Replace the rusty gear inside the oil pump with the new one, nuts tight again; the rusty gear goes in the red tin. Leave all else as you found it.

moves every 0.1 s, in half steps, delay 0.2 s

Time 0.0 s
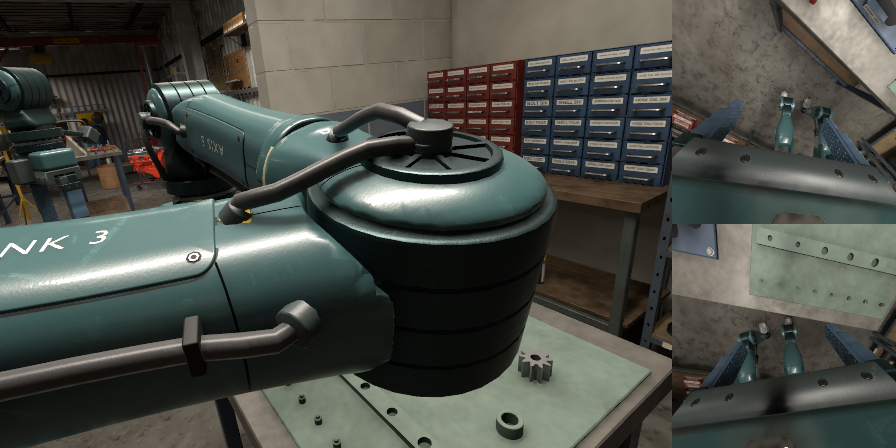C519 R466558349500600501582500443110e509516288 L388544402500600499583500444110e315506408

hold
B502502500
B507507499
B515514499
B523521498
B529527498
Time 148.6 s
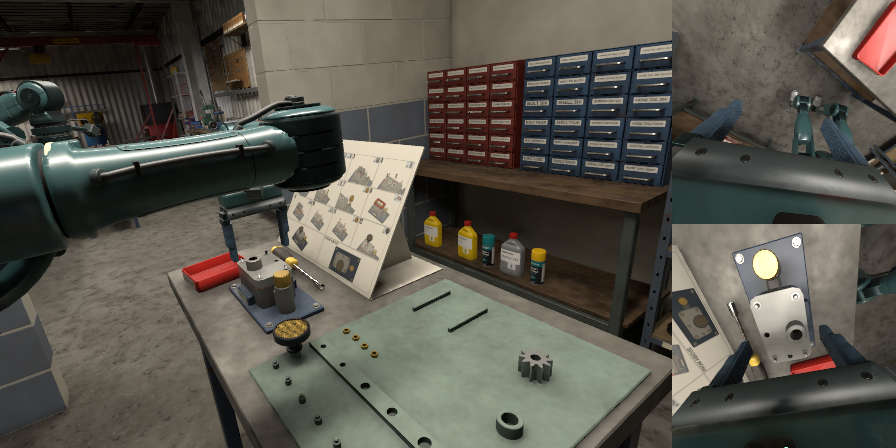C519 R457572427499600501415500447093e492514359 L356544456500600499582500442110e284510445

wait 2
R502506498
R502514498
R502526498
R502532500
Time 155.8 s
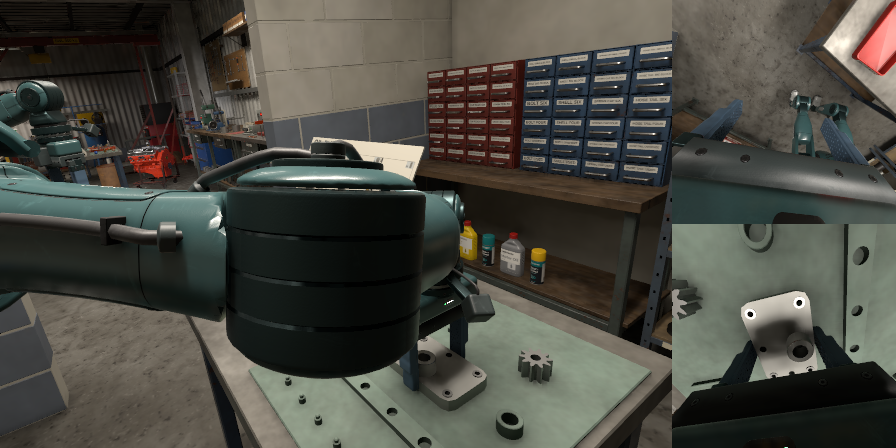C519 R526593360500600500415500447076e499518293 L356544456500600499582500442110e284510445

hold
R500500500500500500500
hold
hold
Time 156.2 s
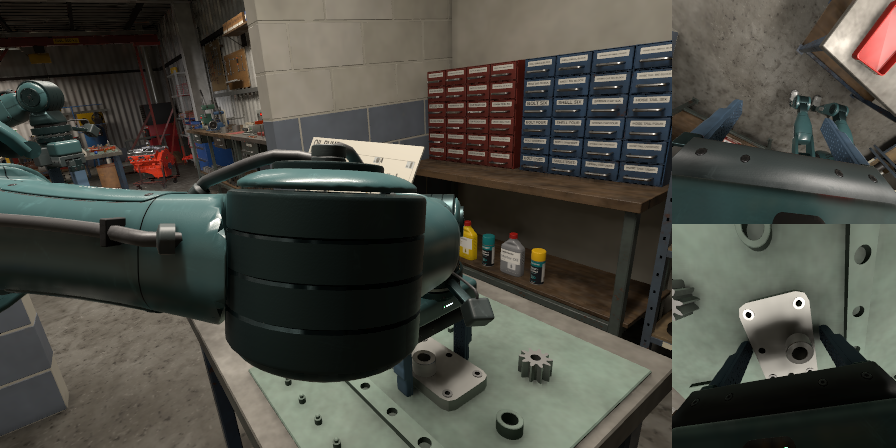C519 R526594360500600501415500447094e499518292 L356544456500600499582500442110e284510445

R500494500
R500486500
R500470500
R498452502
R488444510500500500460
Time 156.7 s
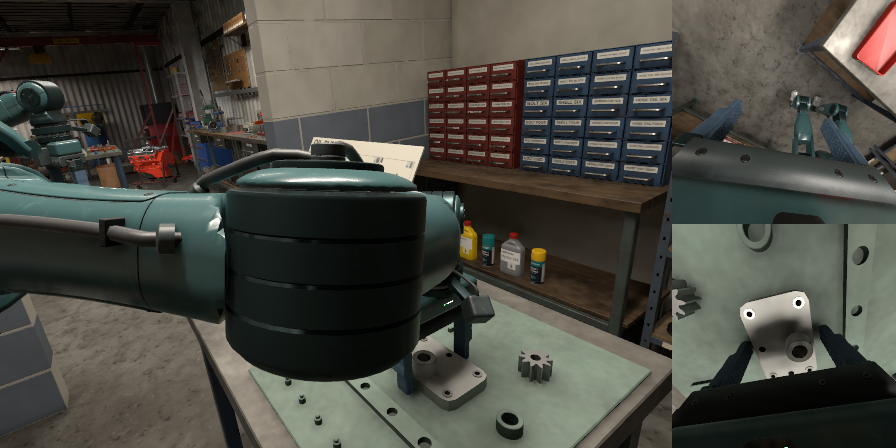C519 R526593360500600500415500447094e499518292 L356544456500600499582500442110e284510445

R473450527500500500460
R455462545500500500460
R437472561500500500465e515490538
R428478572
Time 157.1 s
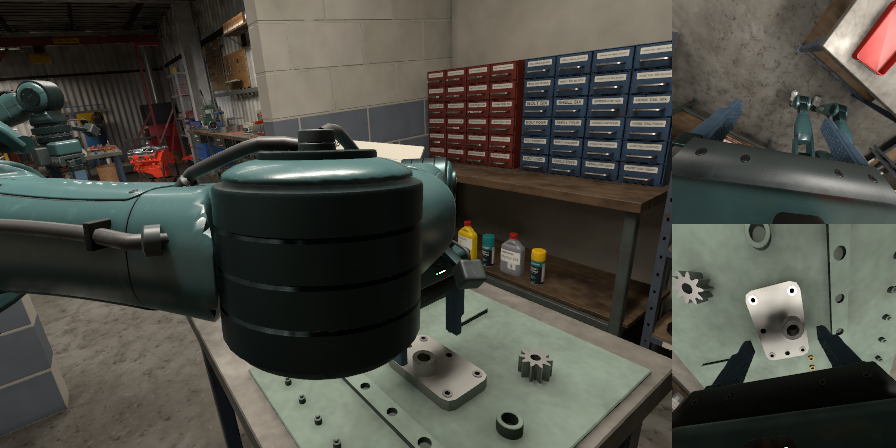C519 R523583363500600501415500447083e499516292 L356544456500600499582500442110e284510445

R426480576
R424482576
R424482576
R424482574
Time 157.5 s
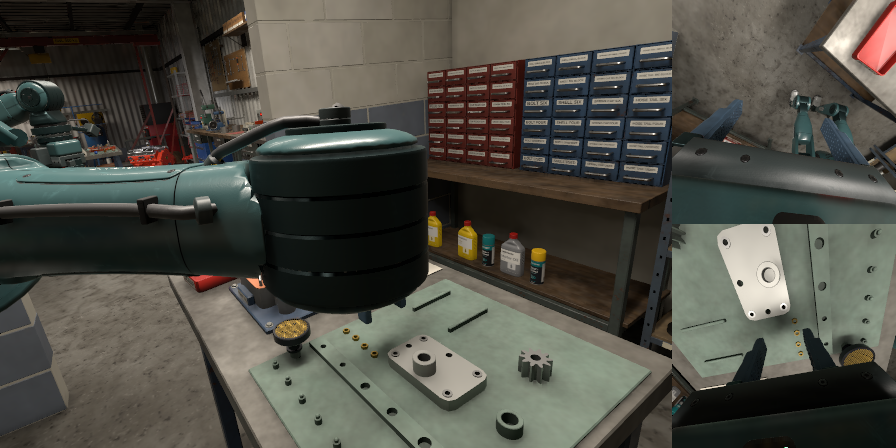C519 R509578377500600501415501447048e502515301 L356544456500600499582500442110e284510445

R426480574
R426482576e502492588
R424484578e494490590
R424490576498500500500e488488594
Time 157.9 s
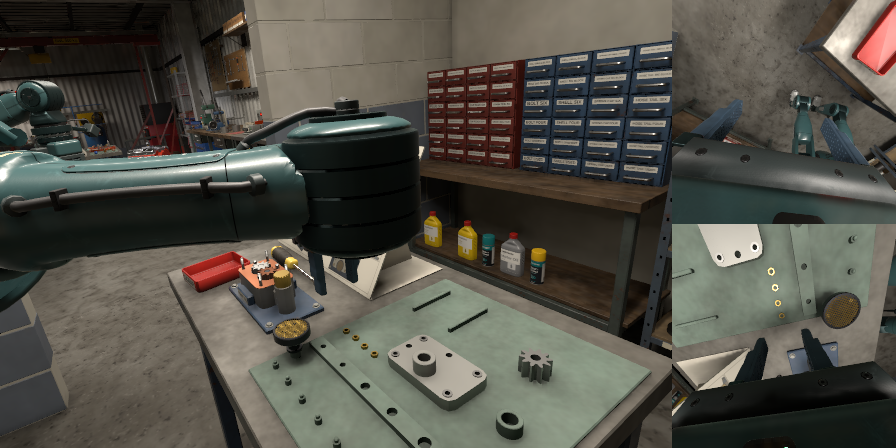C519 R493574392500600501415500447048e504515317 L356544456500600499582500442110e284510445

R424494574e482498596
R424496576e476502593
R424500576e470502591
R428504574e466502585
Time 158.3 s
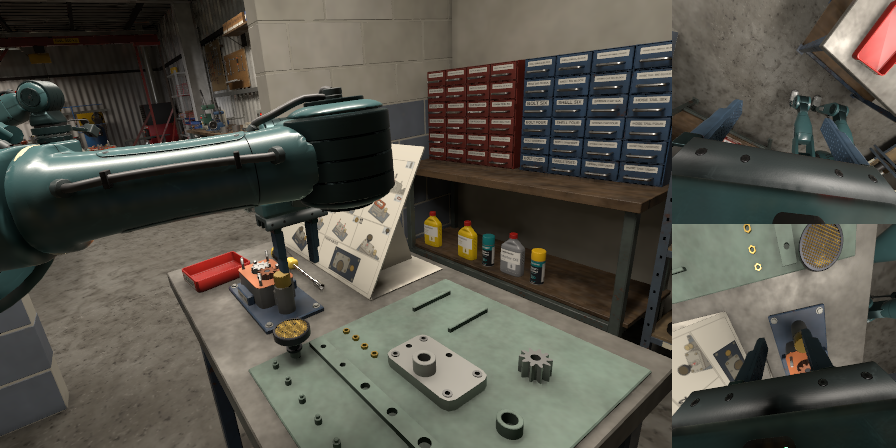C519 R477571408500600500415500447048e501513337 L356544456500600499582500442110e284510445

R438510565e466504573
R453514547e473508553
R473514527e483506530
R488510510
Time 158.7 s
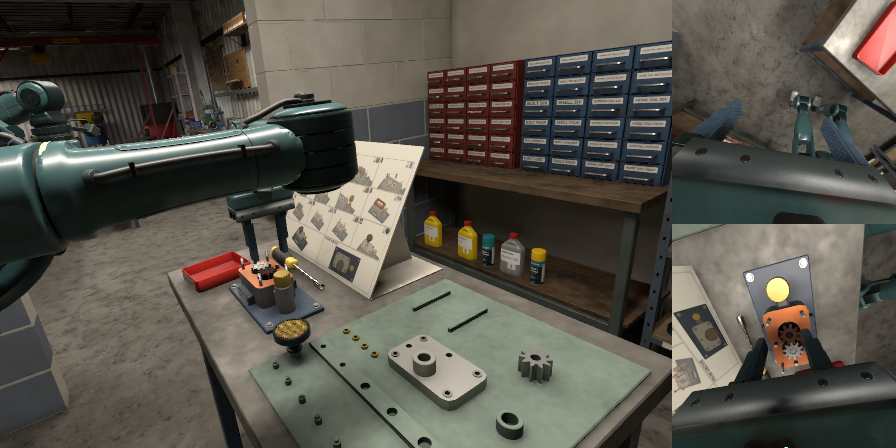C519 R461572423500600500415500447048e494514355 L356544456500600499582500442110e284510445

hold
R500502500
hold
hold
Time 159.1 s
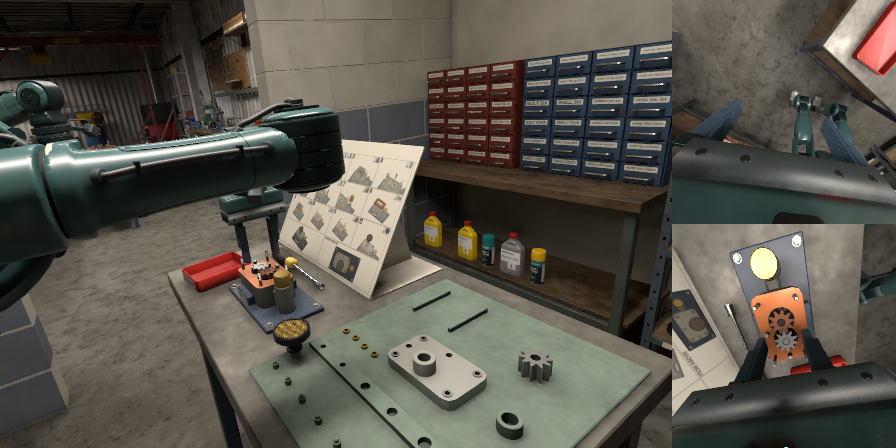C519 R457574427500600500415500447048e492514360 L356544456500600499582500442110e284510445

R504504496502512500500
R508510490502526500500
R510520484500538500500
R510526484500542500500
R508526488500530500500
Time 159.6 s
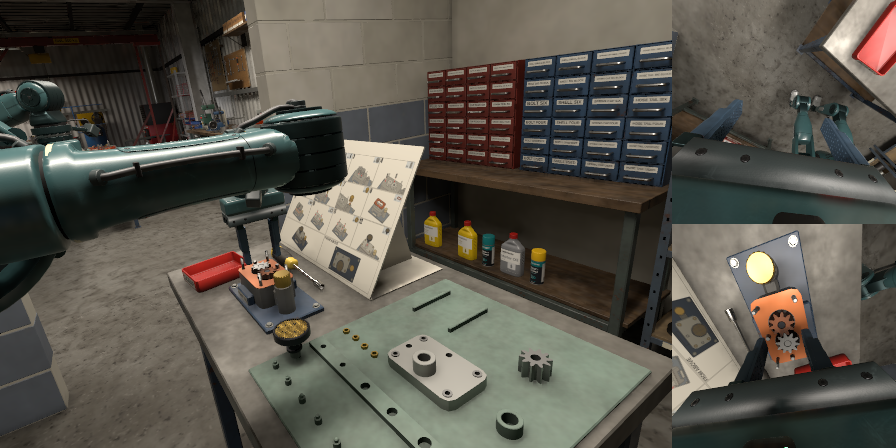C519 R458575426500600501411500455048e492515358 L356544456500600499582500442110e284510445

R504524494500516500500
R502518498
R502512500500502500460
R500506500500500500460
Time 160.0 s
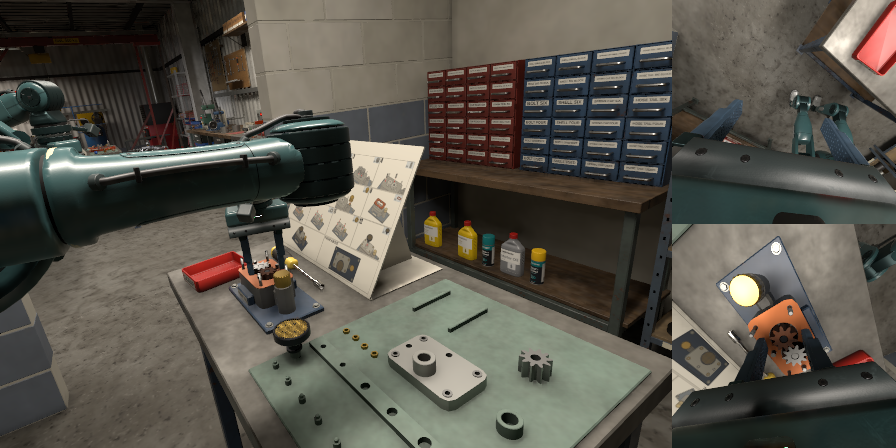C519 R460580423500600501403500475048e494518356 L356544456500600499582500442110e284510445

R500502500500500500460
R500500500500498500490
R500500500500498500490
R500500500500500500490
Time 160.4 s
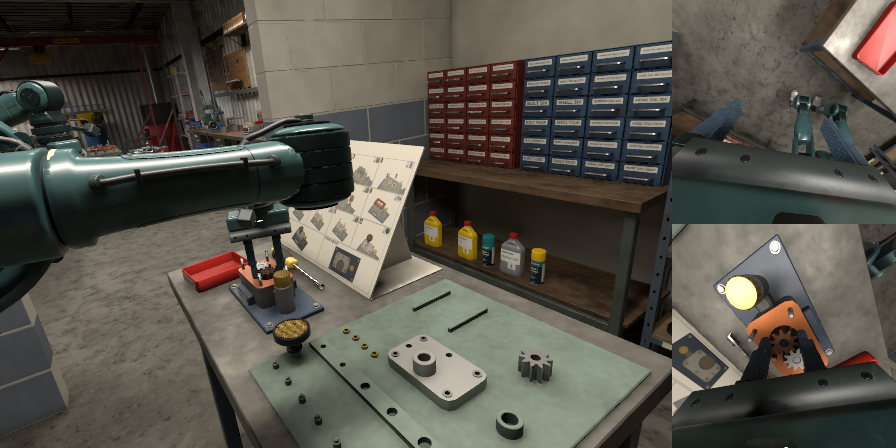C519 R460582423500600501403500476037e494518356 L356544456500600499582500442110e284510445

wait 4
R500496500
R500488500
R500478500
R500470500
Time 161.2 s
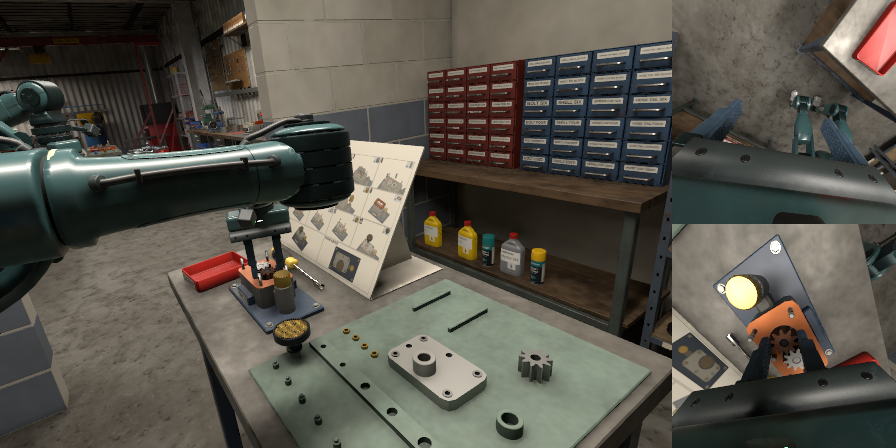C519 R460582423500600501403500476037e494518356 L356544456500600499582500442110e284510445

R500466500
R498464500
R498464502
R494466506500498500500
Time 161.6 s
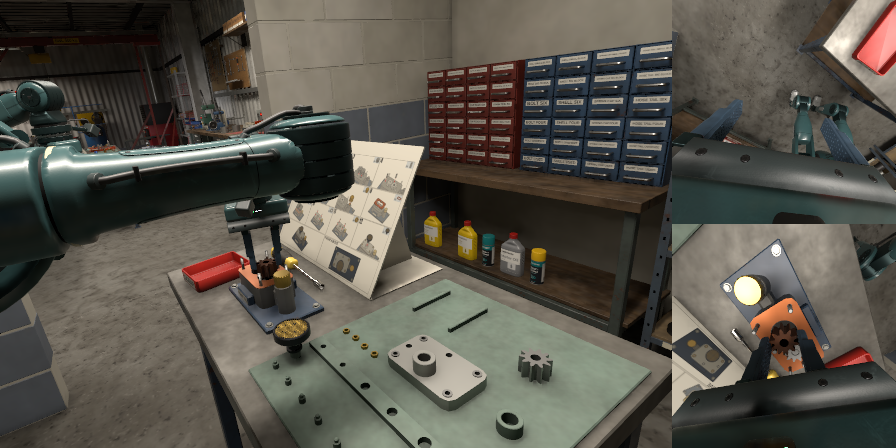C519 R460576423500600501403500476037e494516356 L356544456500600499582500442110e284510445

R476474521500492500500
R459482537500486500500
R439490553500480498500
R428496566500476498500
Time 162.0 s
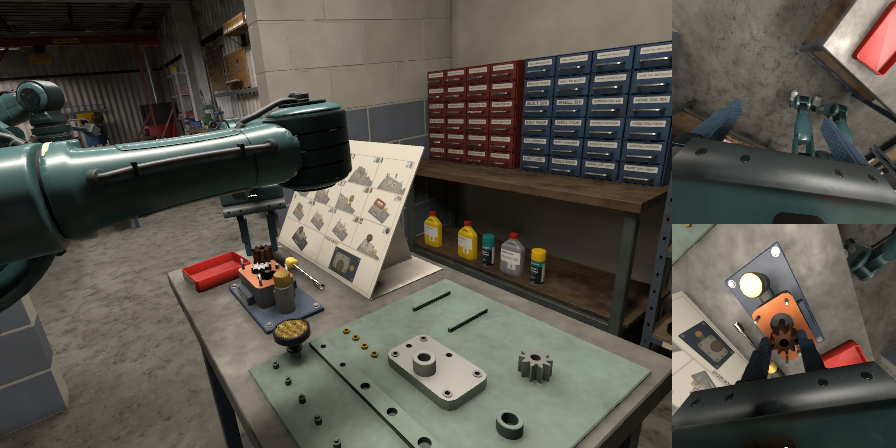C519 R458570425500600501404500473037e493513358 L356544456500600499582500442110e284510445

R422502570500474500500
R422508570502474500500
R424522568502474500500
R429534564502474500500
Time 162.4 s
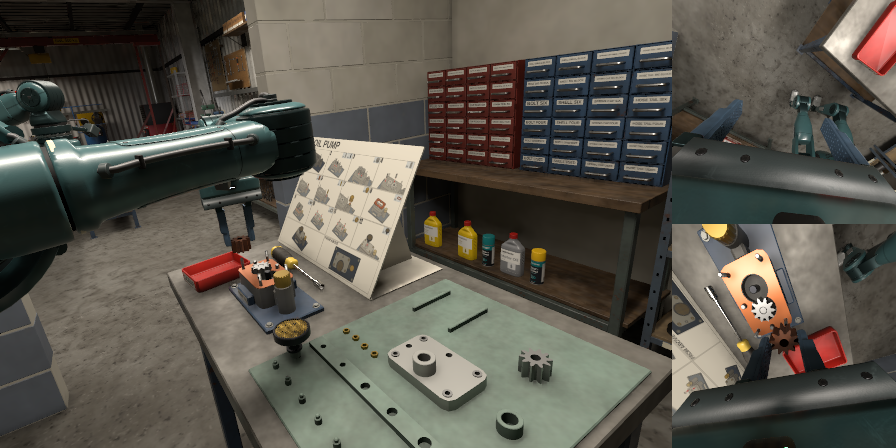C519 R443569438500600500409500458037e481513372 L356544456500600499582500442110e284510445

R437542557502476500500
R447542549502480500500
R465532533500488500500
R480522518500494500500
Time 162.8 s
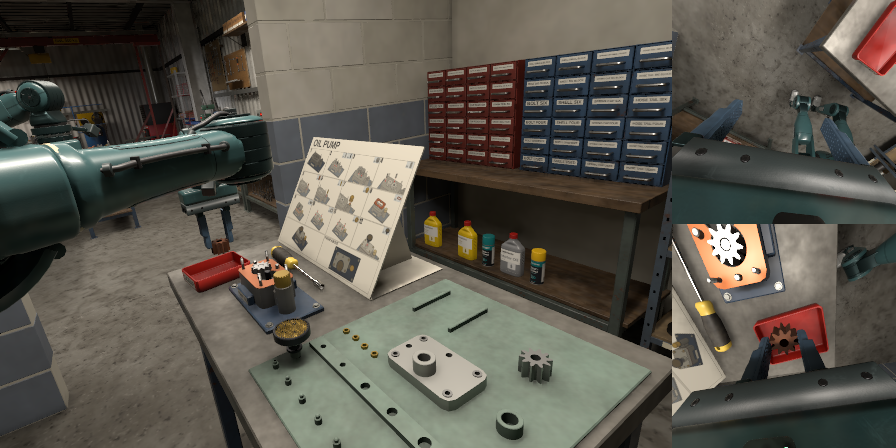C519 R428575451500600501418500442037e466516385 L356544456500600499582500442110e284510445

R494510506
R498504500502498500500
hold
R500500500
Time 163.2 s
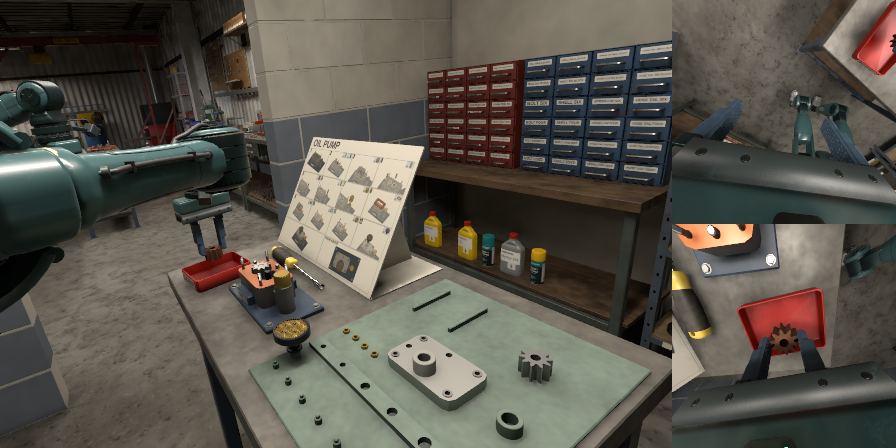C519 R423580455500600500422500437037e458519389 L356544456500600499582500442110e284510445

hold
R500508500
R500518500
R500534500
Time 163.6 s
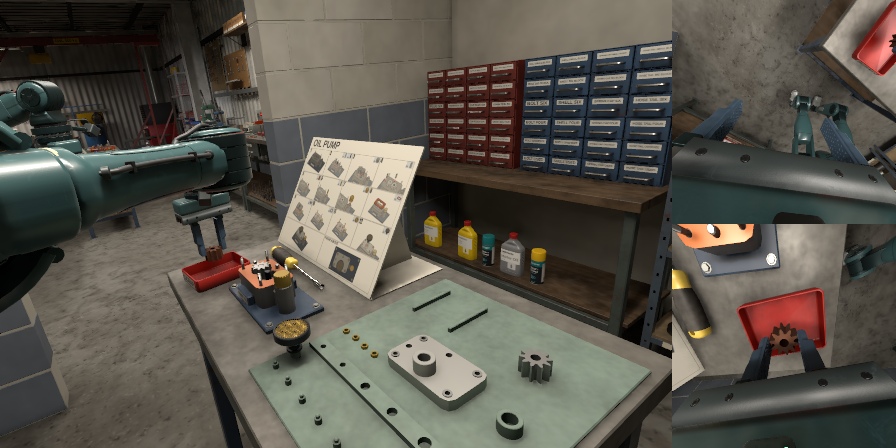C519 R423580455500600501423501437037e459519388 L356544456500600499582500442110e284510445

R500542500
R500542500
R500532500
R500520500
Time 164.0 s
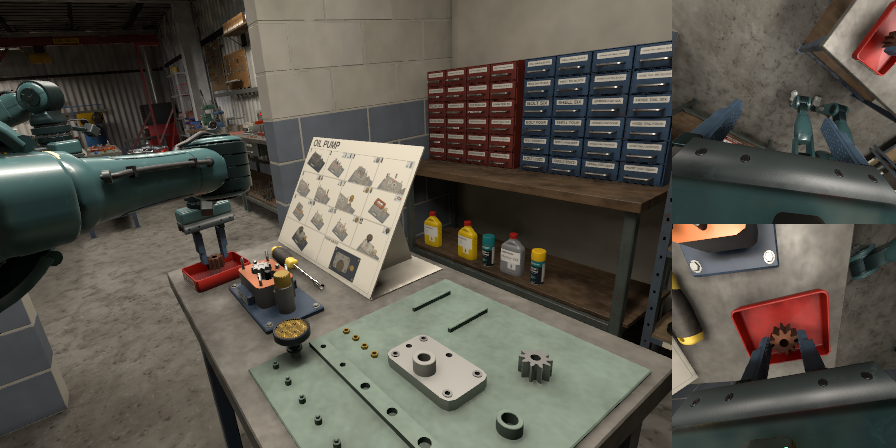C519 R423586455500600501423501437037e458522388 L356544456500600499582500442110e284510445

R500510500
R500508500
hold
hold
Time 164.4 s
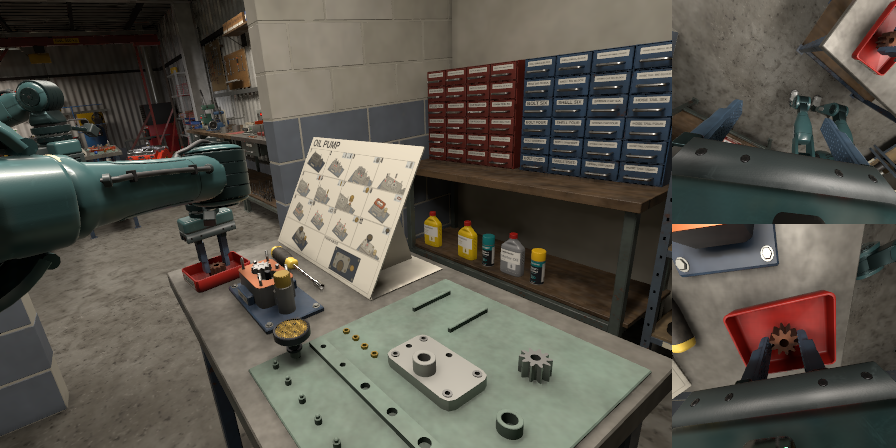C519 R423590455500600501423501437037e457524388 L356544456500600499582500442110e284510445

R500510500500500500511
hold
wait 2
R500492500
R502482500
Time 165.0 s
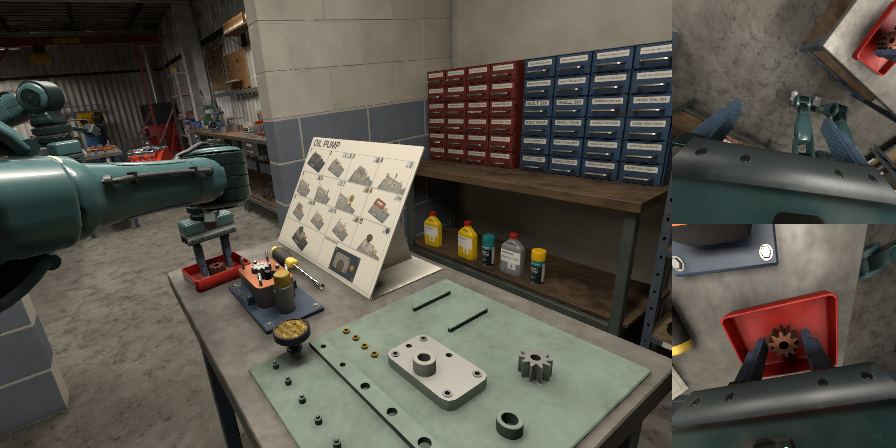C519 R423592455500600501423500437048e457525389 L356544456500600499582500442110e284510445

R506468496500502500506
R516452488
R533440473498502500500
R555436459498504500500
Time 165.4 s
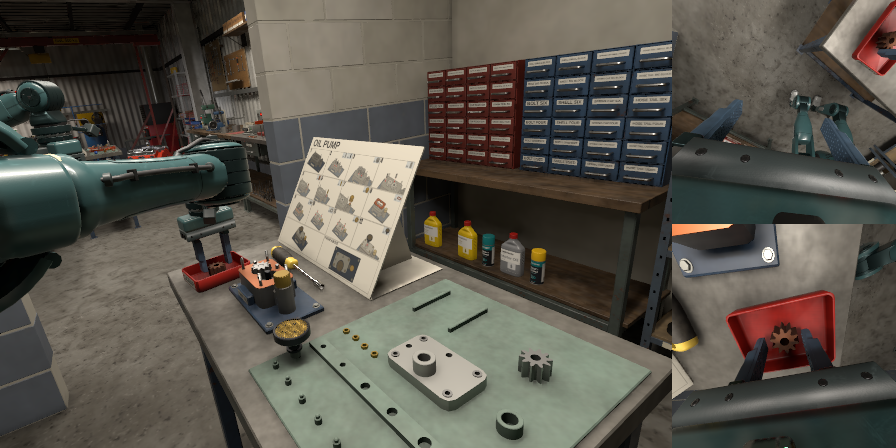C519 R423588455500600501422501437048e458523388 L356544456500600499582500442110e284510445

R569446446500504500500
R579460440500506500500
R585474436498506500500
R588486432498506502500
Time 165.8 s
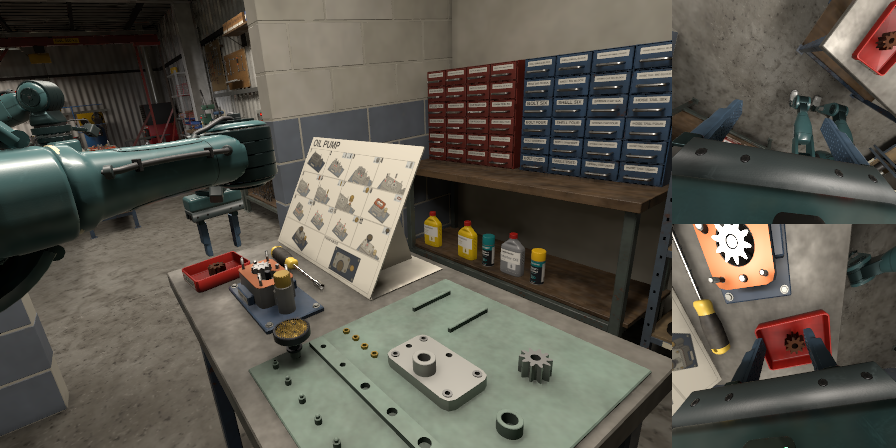C519 R434576448500600501421501439054e471516381 L356544456500600499582500442110e284510445

R590494430498506502500
R590496430498506500500
R590496432498506500500e554492417
R590496432500506500500e548492415
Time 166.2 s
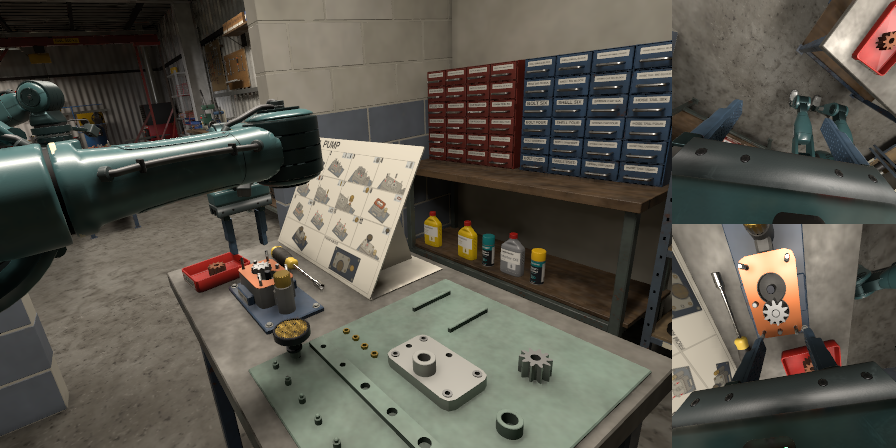C519 R452572434499600501418500443054e487514366 L356544456500600499582500442110e284510445

R590500430500506500500e542494411
R590502430498506500500
R590502432498506500500
R590504434
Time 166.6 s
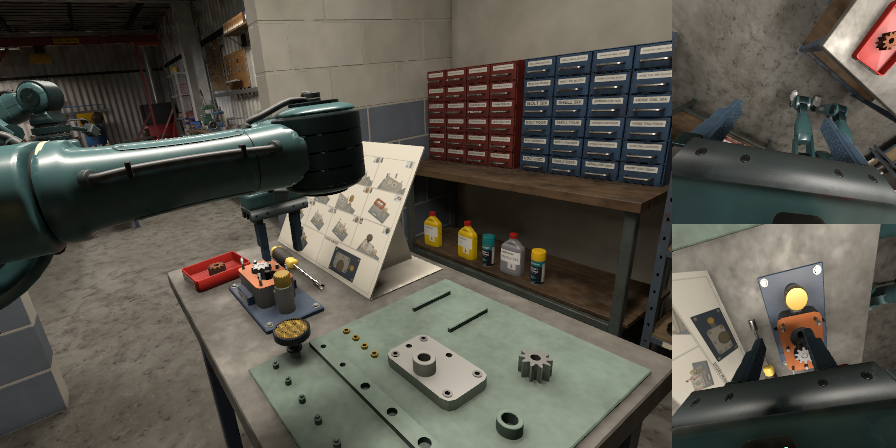C519 R471572419500600501416500446054e498513348 L356544456500600499582500442110e284510445

R590508434500506500500
R588510432500506500500
R588512432500506500500
R590514432500506500500
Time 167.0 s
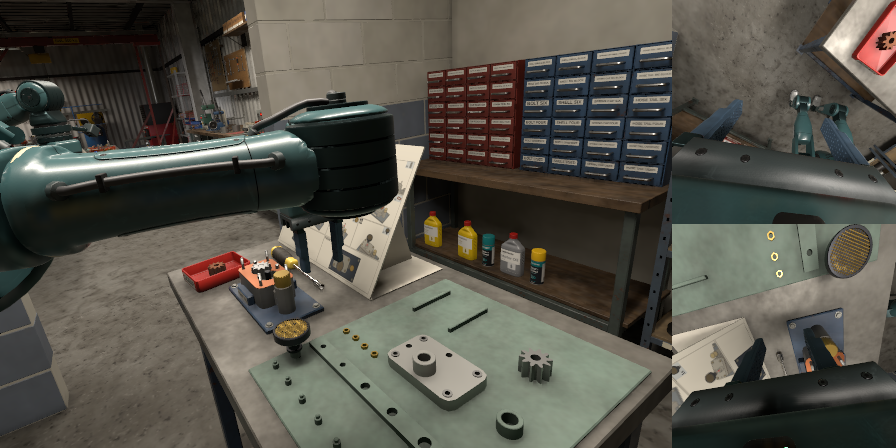C519 R491572405500600501414500449054e503514330 L356544456500600499582500442110e284510445

R590512432500506500500
R590512432498506500500
R590512432498506500500
R590512432500506500500e497494458
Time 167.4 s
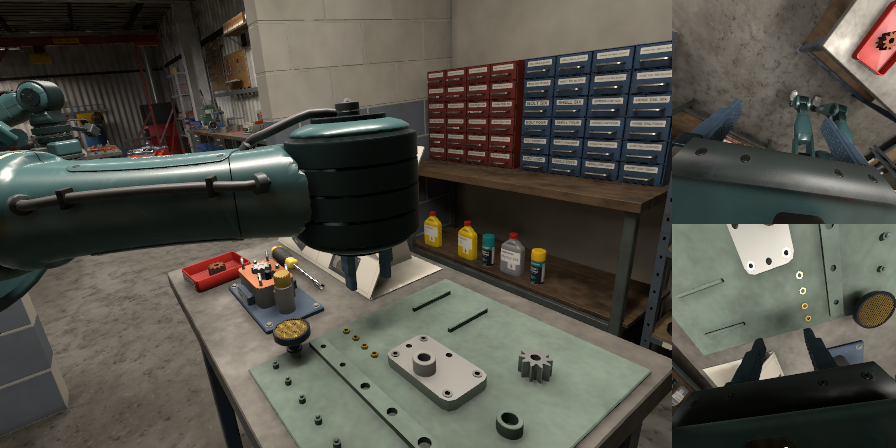C519 R510575391499600501412500453054e503515315 L356544456500600499582500442110e284510445

R590510432500506500500e495496466
R590510434500506498500e495500472
R588512434500506498500
R590512432500506498500
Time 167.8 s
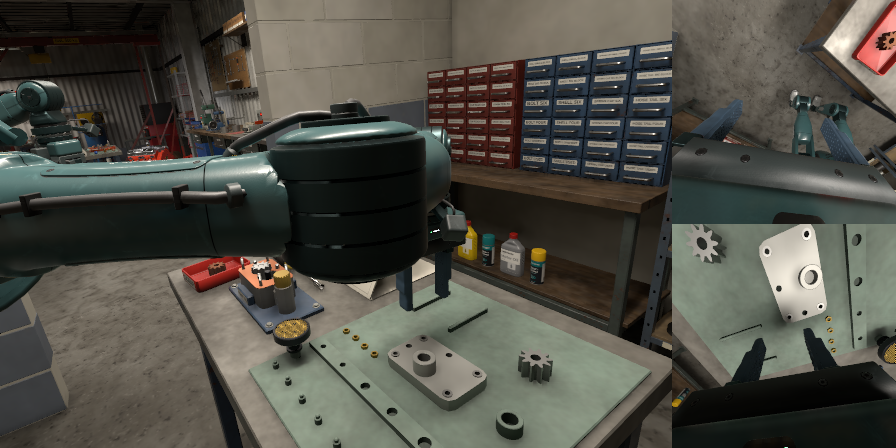C519 R529577377499600500410499457054e503515306 L356544456500600499582500442110e284510445

R585514436500506500500
R577516442
R559514457500504498500
R535514475500502498500
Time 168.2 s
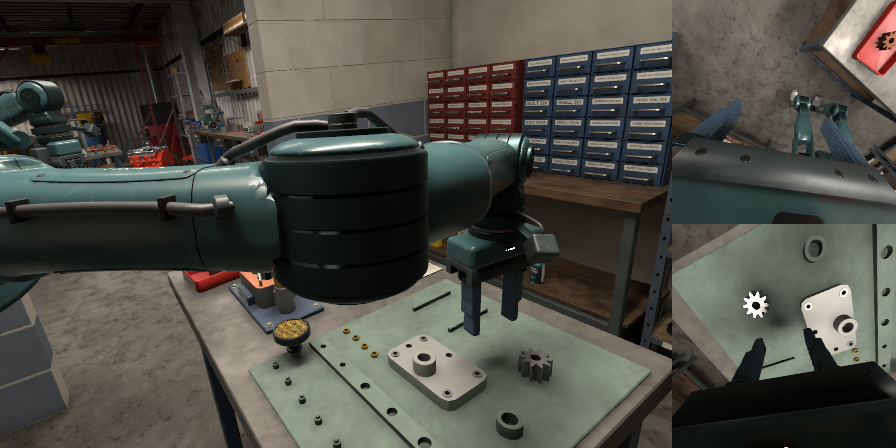C519 R548580362499600500408499461054e502516303 L356544456500600499582500442110e284510445

R516510492
R504504498
hold
hold
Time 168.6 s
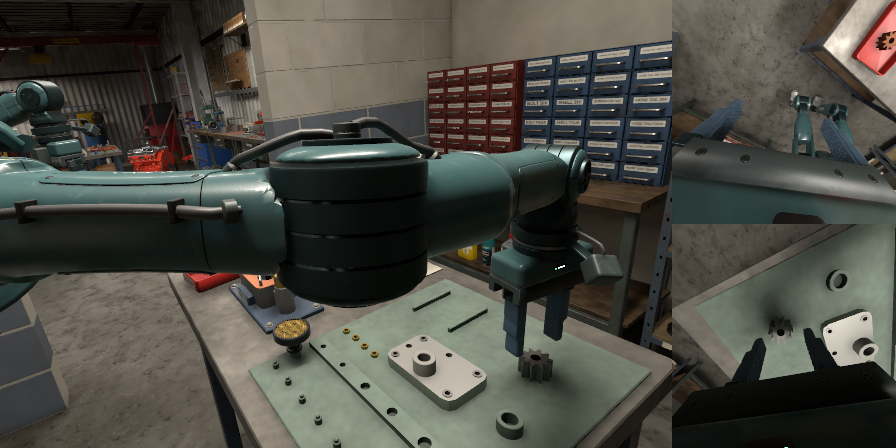C519 R557583356499600500407500462054e502517305 L356544456500600499582500442110e284510445

hold
R502508502500490500500
R504518502500480500500
R504528504500476500500
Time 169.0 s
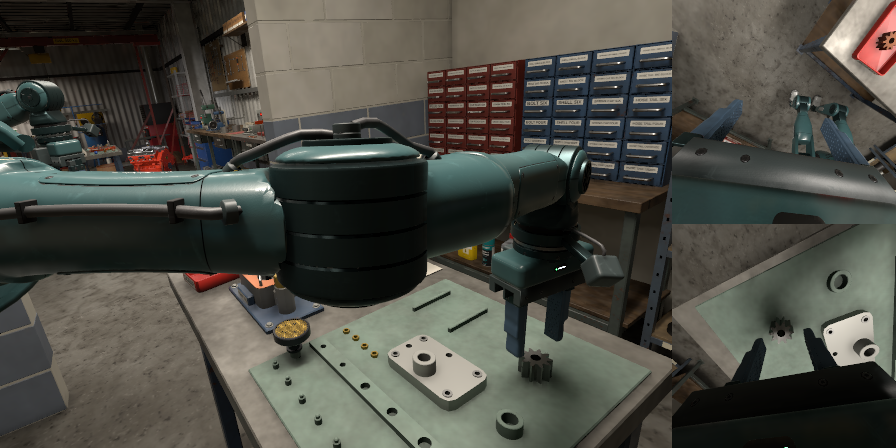C519 R557583356500600500407500462054e502517305 L356544456500600499582500442110e284510445

R504530502500480500500
R502524502500488500500
R502516502
hold
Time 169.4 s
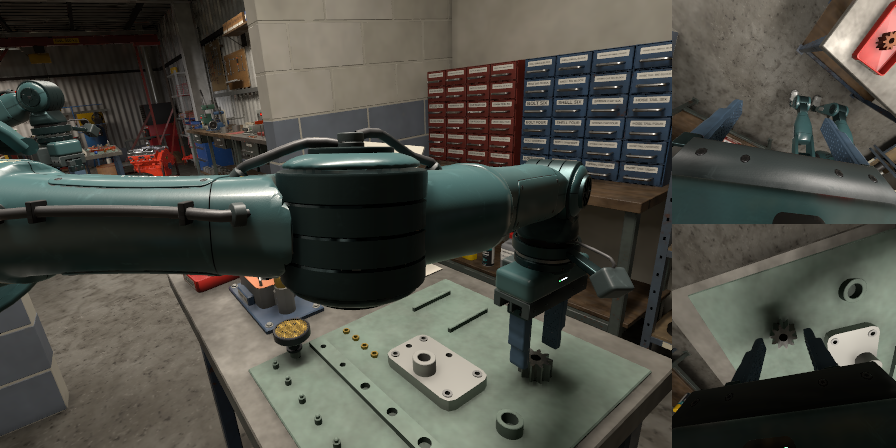C519 R557588357499600500414500449054e503519307 L356544456500600499582500442110e284510445

hold
hold
R500500498500500500460
R500500498500500500460
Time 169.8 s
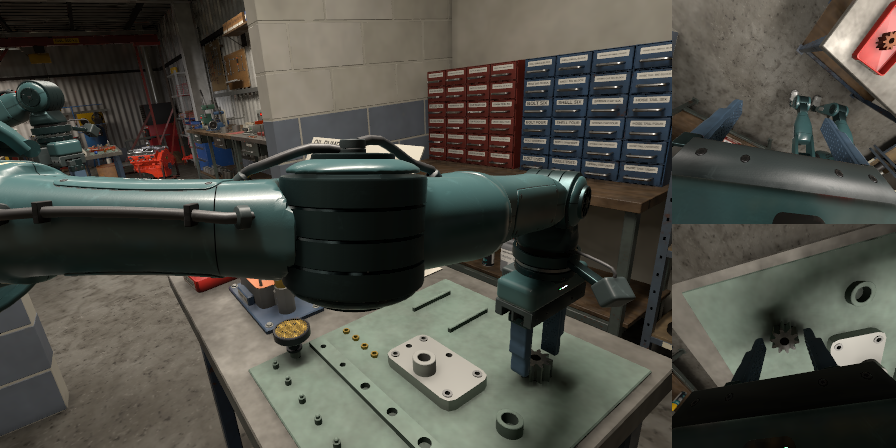C519 R558590357500600500415500447054e503520308 L356544456500600499582500442110e284510445

R500500500500500500460
R500500500500500500460
hold
hold
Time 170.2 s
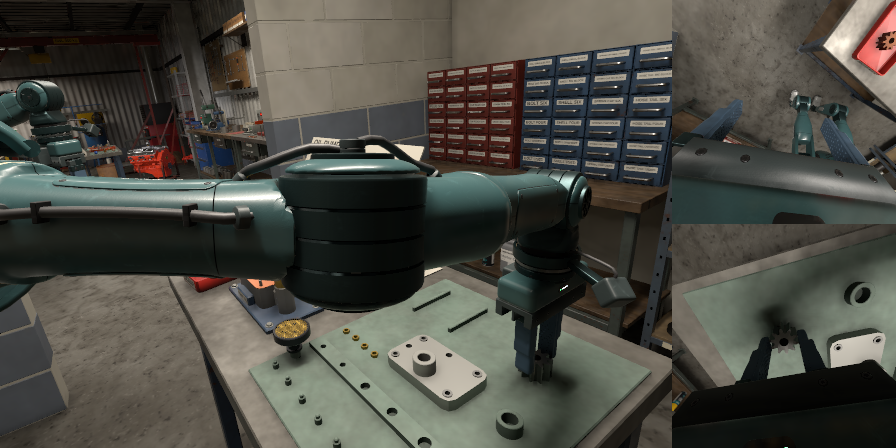C519 R558590357500600500415500447037e503520307 L356544456500600499582500442110e284510445

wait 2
R498490500
R496478502
R482464512500502500500
R465456527500504500500
R439456541500506500500
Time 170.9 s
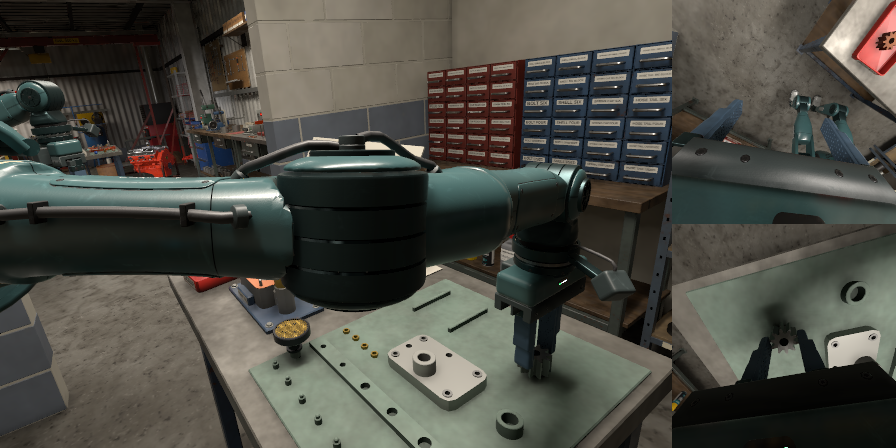C519 R557587357500600500415500448037e503519307 L356544456500600499582500442110e284510445

R421462554500508500500
R409472562500508500500
R406476566500508502500e502488508
R404480566500508502500e504488518
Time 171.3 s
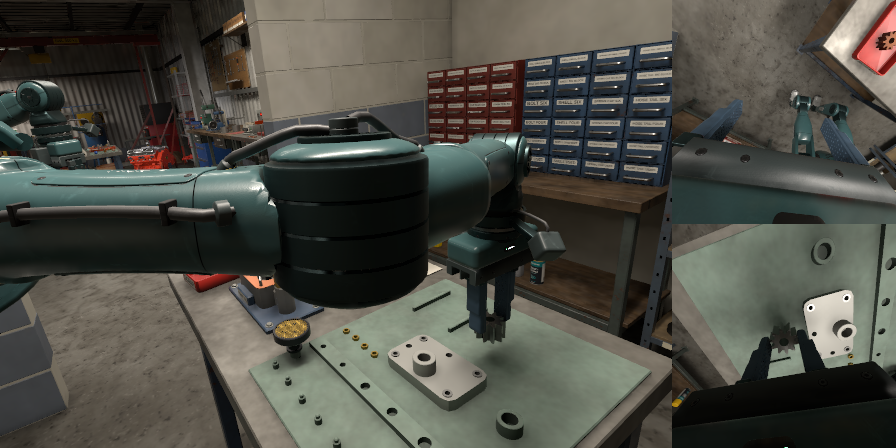C519 R543579366500600500412501452037e502517303 L356544456500600499582500442110e284510445

R404482566500508502500e507490526
R406484566500508500500
R406482566500508500500
R405482564500508500500
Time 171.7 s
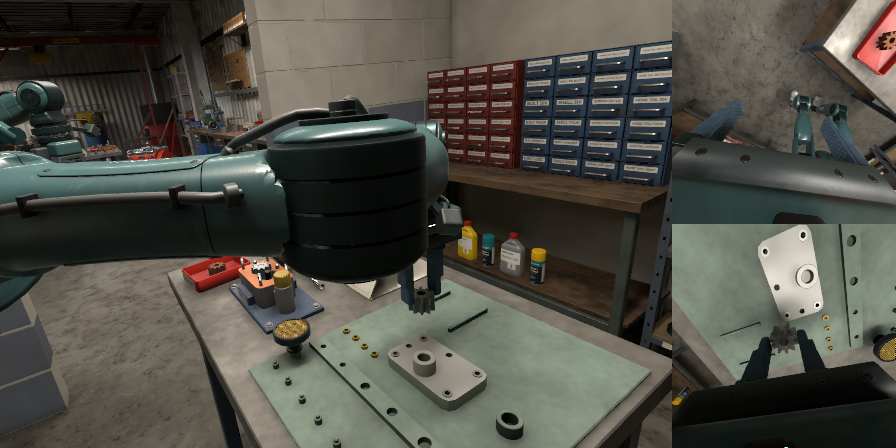C519 R523575380500600501410500457037e503515306 L356544456500600499582500442110e284510445

R406482566500510502500
R406482566500510502500
R406482566500508500500
R406482566500508500500e494486574
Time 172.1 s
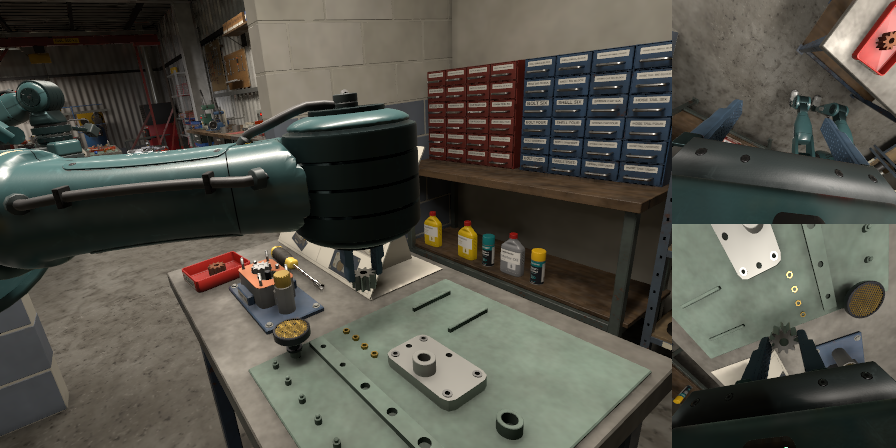C519 R503571394500600501407500463037e503514316 L356544456500600499582500442110e284510445

R406484566500508500500
R406488566500508500500
R406492566500508500500
R407498564500508500500
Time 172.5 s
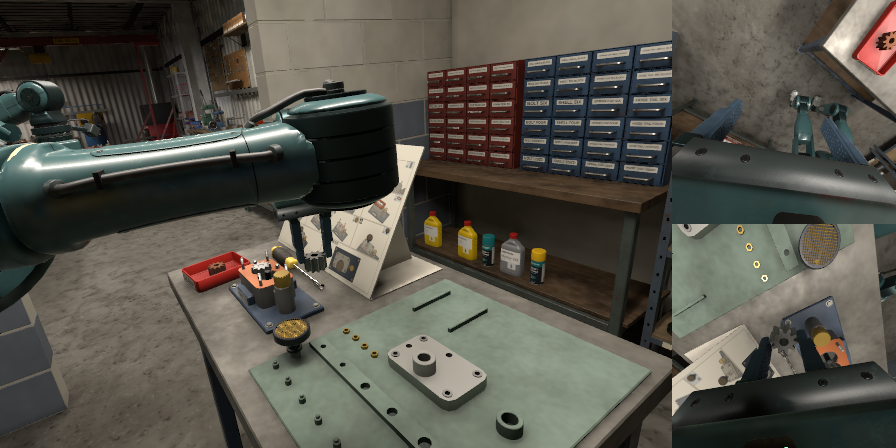C519 R483568408500600500405500469037e502512332 L356544456500600499582500442110e284510445

R413506560500508500500
R431520548500506500500
R453530531500504500500
R478530515
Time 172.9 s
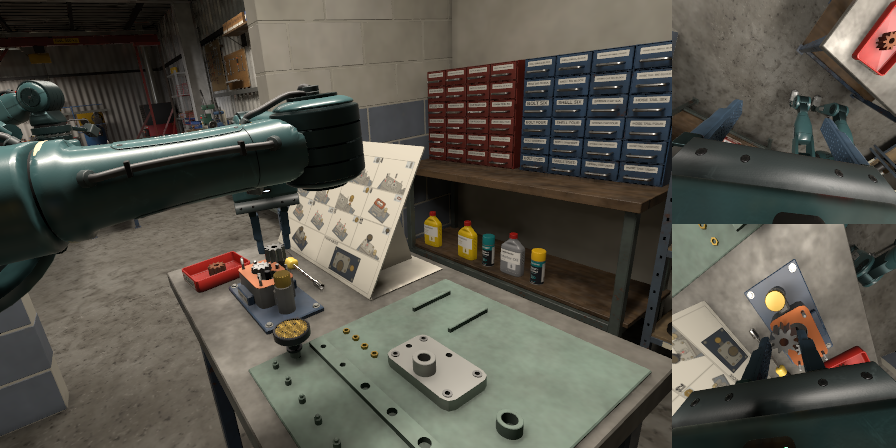C519 R464568421500600500403500474037e497512350 L356544456500600499582500442110e284510445

R494522506502502500500
R500512500
hold
R500500500
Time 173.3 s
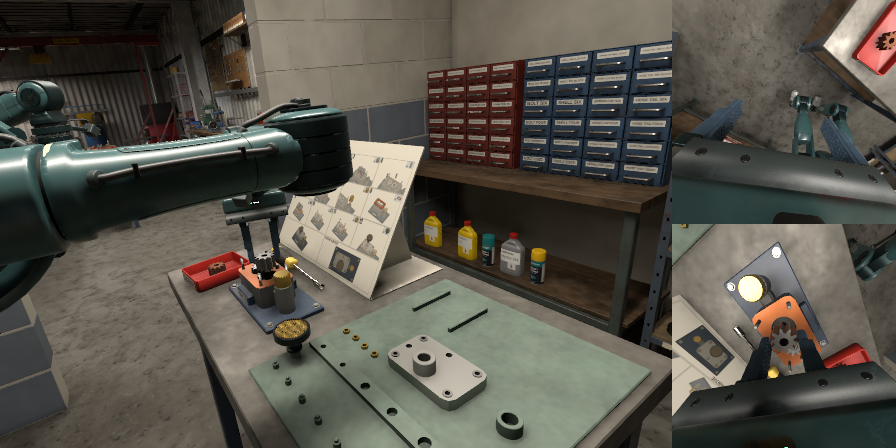C519 R460574424500600500403500476037e494514356 L356544456500600499582500442110e284510445

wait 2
R500500500
R500504500
R502508500500498502500
R502512500
R500510500500500500500
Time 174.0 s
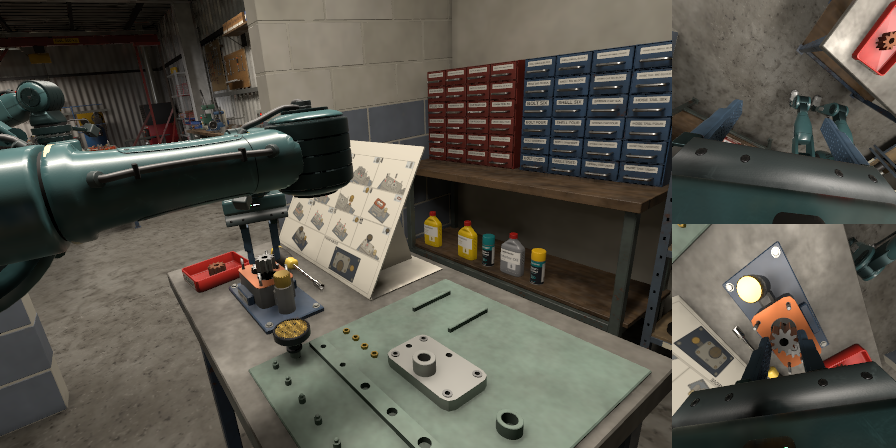C519 R460575423500600500403500476037e494515356 L356544456500600499582500442110e284510445

R500508500
hold
hold
hold
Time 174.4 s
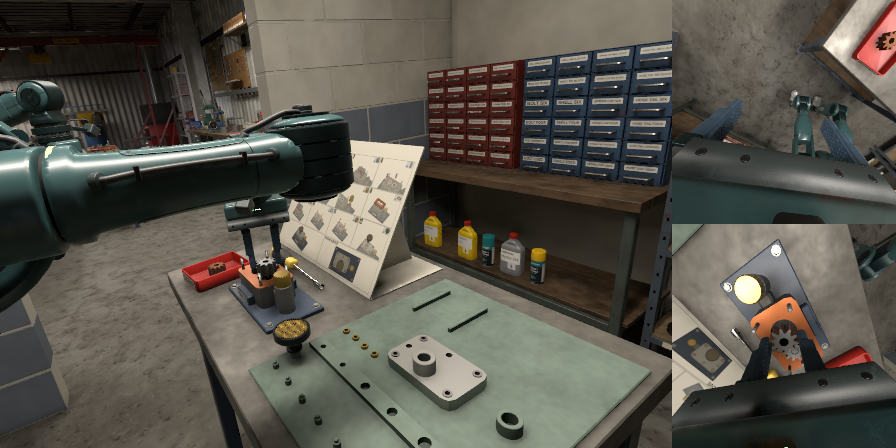C519 R460577424500600500403500475037e494516356 L356544456500600499582500442110e284510445

R500502500
R500506500
R500514500
R500518500
R500520500
